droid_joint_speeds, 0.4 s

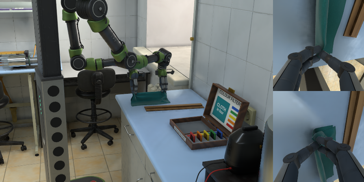R joints -21 32 60 16 -82 120, 614 -30 63, -7 -35 -93, -16 -92 36, 0, tips 0 -7 145, 12 4 147, -12 5 147. L joints -12 -2 98 61 -91 97, 421 2 63, -6 -35 -93, -15 -92 36, 0, tips 0 9 145, 12 -2 147, -12 -2 147. Torso joints 781. Base. Camera -377 -1771 759, 39 86 -33, 91 -41 1

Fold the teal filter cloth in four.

[-0.13, 0.28, -0.70, -0.05, 0.41, 0.03, 1.00, 0.000, 0.000, 0.000, 0.000, 0.000, 0.000, 0.000, 0.000, 0.000, 0.23, 0.01, -0.25, 0.06, -0.09, -0.32, 1.00, 0.000, 0.000, 0.000, 0.000, 0.000, 0.000, 0.000, 0.000, 0.000, 0.000, 0.000, 0.000, 0.000]
